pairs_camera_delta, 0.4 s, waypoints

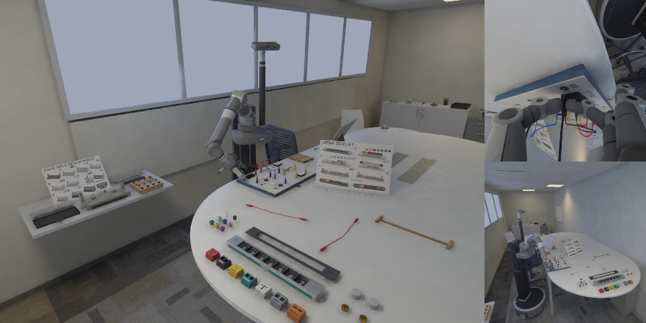R 9 91 1891, 69 63 36, -17 -35 92, 4, tips 0 -17 158, 30 101 174, 0 11 161, -30 94 176. Base. Camera 798, -2 -94 -35

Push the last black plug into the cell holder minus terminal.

position x=-3 y=+3 z=+1 grip=-3 thumb thumb_x=+0 thumb_y=+10 thumb_z=-6 index index_x=+0 index_y=+6 index_z=-4 middle middle_x=+0 middle_y=-15 middle_z=-9 ring ring_x=+0 ring_y=+0 ring_z=+0 | base forward=+0 left=+0 turn_left=+0.0
